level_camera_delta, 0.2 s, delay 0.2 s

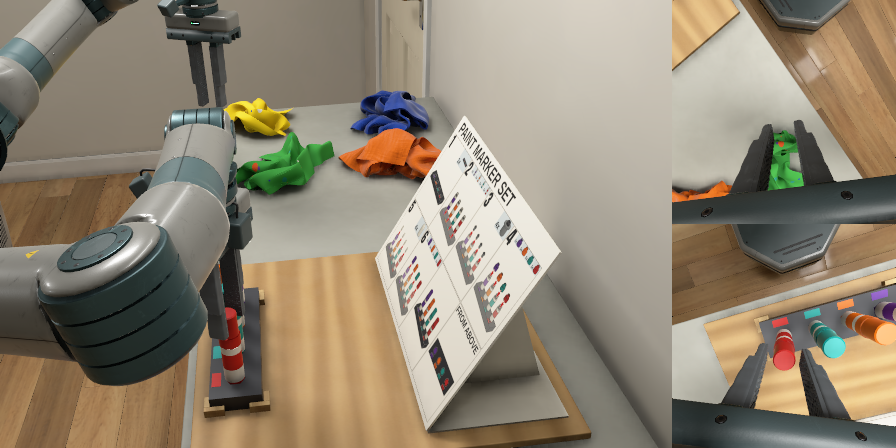R -169 603 796, 0 100 0, 31 0 95, 42. L -255 502 1346, 0 100 0, -93 0 36, 27. Camera 746, -2 50 86, 100 4 0

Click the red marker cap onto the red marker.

R495453486500500500518 L500500500
